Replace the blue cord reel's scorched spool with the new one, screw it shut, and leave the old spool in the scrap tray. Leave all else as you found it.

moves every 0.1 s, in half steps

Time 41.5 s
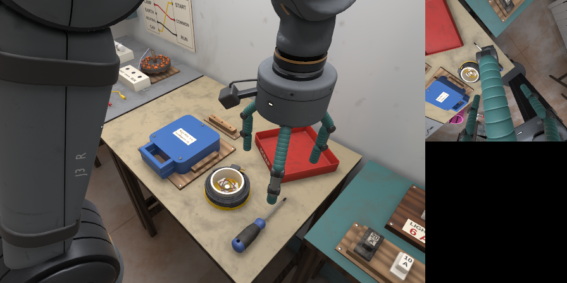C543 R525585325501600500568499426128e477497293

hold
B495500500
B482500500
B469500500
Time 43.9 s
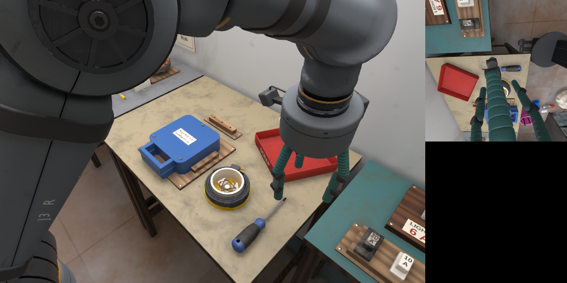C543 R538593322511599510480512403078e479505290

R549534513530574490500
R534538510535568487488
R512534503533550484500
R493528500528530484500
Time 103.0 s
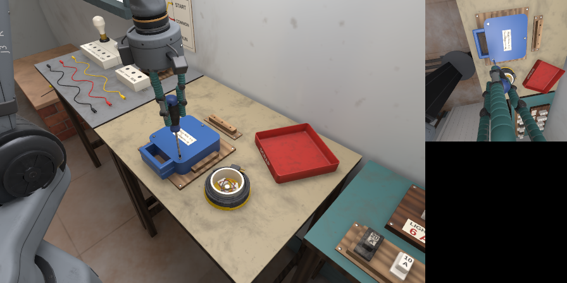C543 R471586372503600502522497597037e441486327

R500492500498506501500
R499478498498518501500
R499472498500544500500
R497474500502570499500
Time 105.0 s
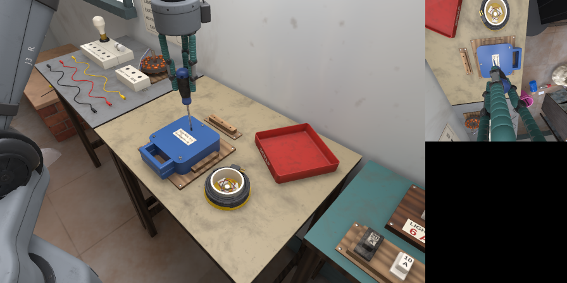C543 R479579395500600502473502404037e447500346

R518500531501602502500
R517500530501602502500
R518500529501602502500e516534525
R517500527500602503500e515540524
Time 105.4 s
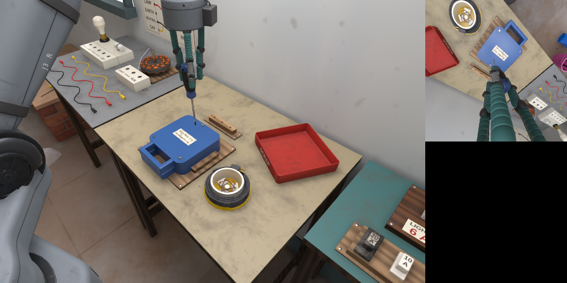C543 R483579402500600502413501450037e451506352

R516500525500602503500e519538526
R517500527500600503500e522532524
R515500524500588503500
R512500516501568502500
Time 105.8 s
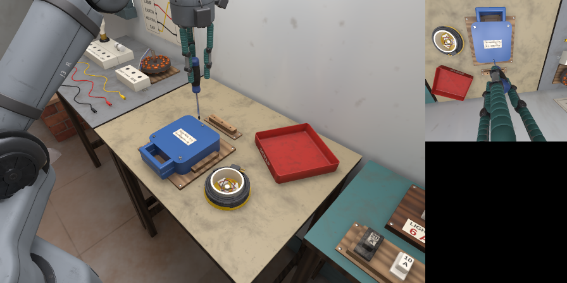C543 R486579408499600502402499520037e455514357

R506500508501540502500
hold
hold
hold
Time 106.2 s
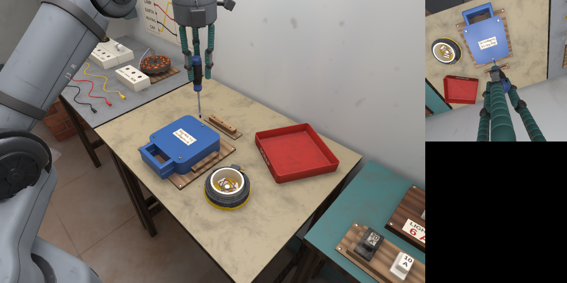C543 R487579409499600503407498537037e456515358

R500500500
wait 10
R504512502
R508526504
R508528504
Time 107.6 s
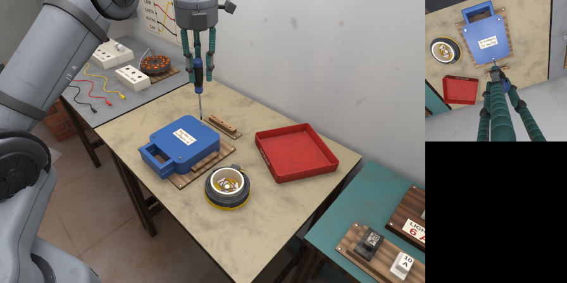C543 R488582409499600503407498537037e457517359

R504524502
R499516498
R499510498
R500508500
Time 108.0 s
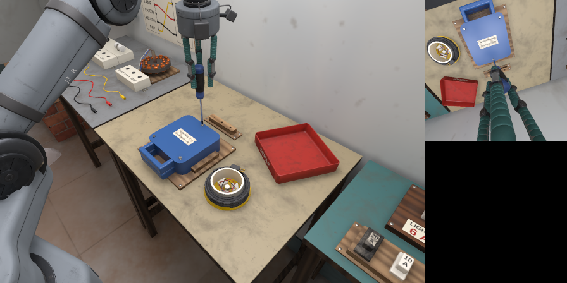C543 R488586409499600503407498537037e456518359

R500508500
R500508500
R500508500
hold
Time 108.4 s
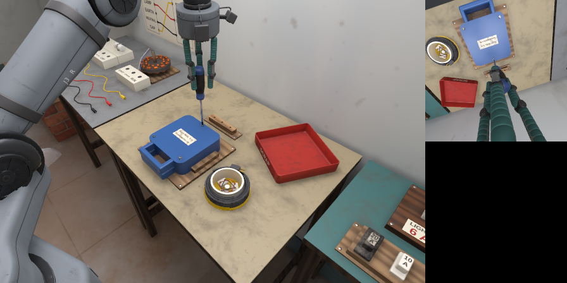C543 R488586409499600504407498537037e456519359

hold
hold
R500508500
hold
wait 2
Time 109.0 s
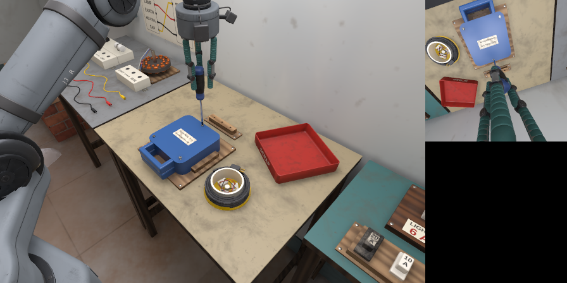C543 R488586409499600504407498537037e456519359

hold
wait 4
R500496500499508498500
R500482500499514498500
R499470498500508497500
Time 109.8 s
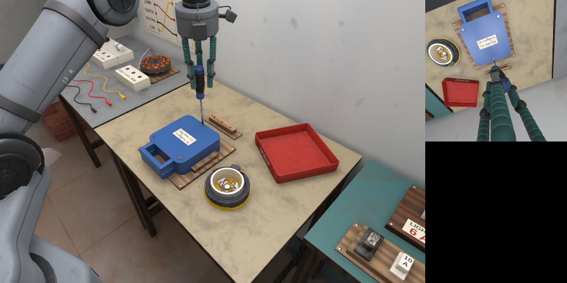C543 R488585409500600503409499542037e456518358

R496468498502496493500
R493474498504492492500
R492478499502492493500
R497486500
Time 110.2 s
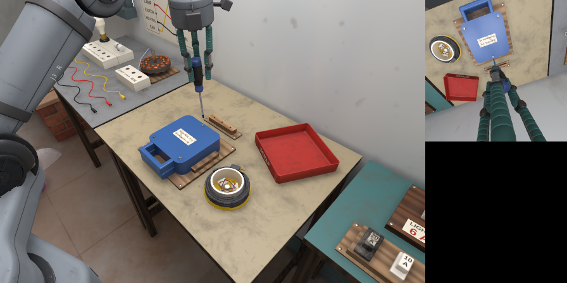C543 R487579409505600506408502538037e452514356

R502496499499498498500
R503500500
hold
hold
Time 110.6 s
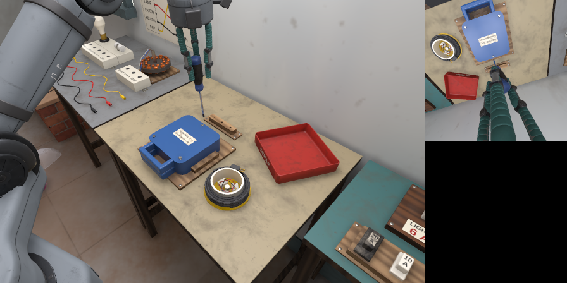C543 R487579409505600505407503538037e452514356

hold
hold
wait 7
R497496500506500488500
R496494498511500477500
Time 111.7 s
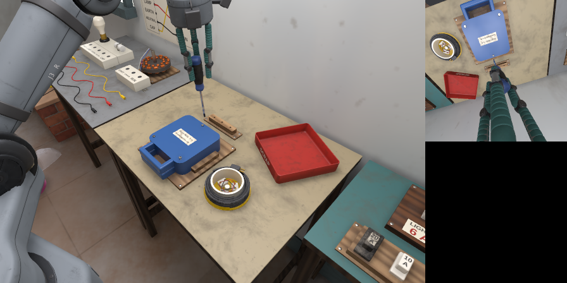C543 R488579409508599507407505538037e449513355

R489490495511500475500
R492492496511500477500
R500496497505502486500
hold
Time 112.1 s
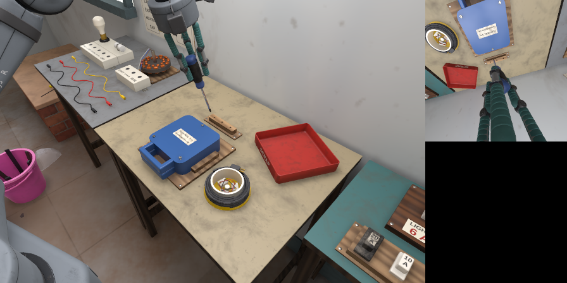C543 R486577408523596515409516539037e437511349

R503500500500500500500
R500500500
hold
hold
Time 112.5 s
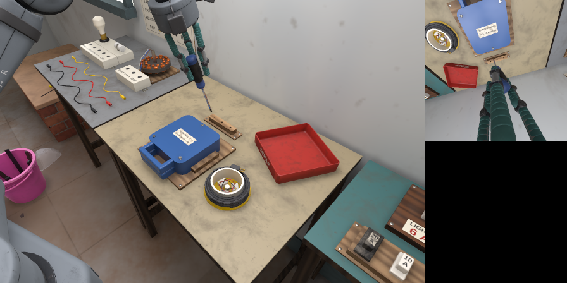C543 R486577408523596515409516539037e437510348

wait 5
R500500500
hold
hold
hold
hold
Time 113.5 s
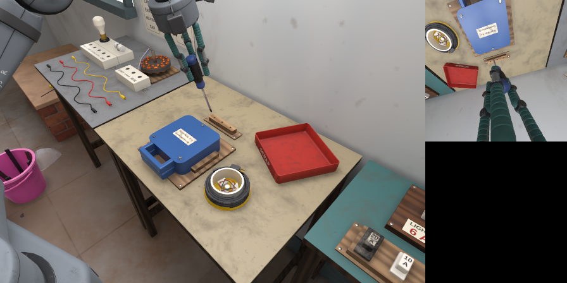C543 R486577408523596515409516539037e437510348

R500500500
R500500500499500498500
hold
hold
hold
